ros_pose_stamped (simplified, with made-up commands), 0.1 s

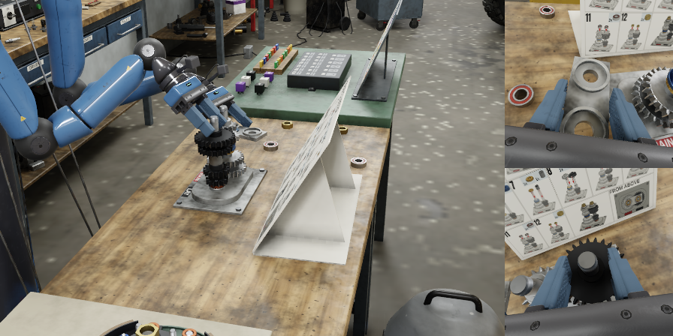R 531 22 185, 72 -13 -68, -18 -98 0, 48. L 526 236 100, 79 -25 -56, -30 -95 0, 53. Base. Camera 1012 -1299 734, -26 87 -43, 96 28 -2
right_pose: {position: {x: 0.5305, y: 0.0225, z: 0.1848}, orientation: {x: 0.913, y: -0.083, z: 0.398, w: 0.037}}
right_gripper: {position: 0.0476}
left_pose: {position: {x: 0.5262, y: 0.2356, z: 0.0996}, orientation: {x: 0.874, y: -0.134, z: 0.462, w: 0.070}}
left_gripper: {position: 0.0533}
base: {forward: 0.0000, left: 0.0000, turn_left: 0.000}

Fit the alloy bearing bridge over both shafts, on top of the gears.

right_pose: {position: {x: 0.5237, y: 0.0236, z: 0.1905}, orientation: {x: 0.913, y: -0.083, z: 0.397, w: 0.037}}
left_pose: {position: {x: 0.5476, y: 0.2122, z: 0.1553}, orientation: {x: 0.846, y: -0.258, z: 0.447, w: 0.135}}
left_gripper: {position: 0.0435}
base: {forward: 0.0003, left: 0.0000, turn_left: 0.000}
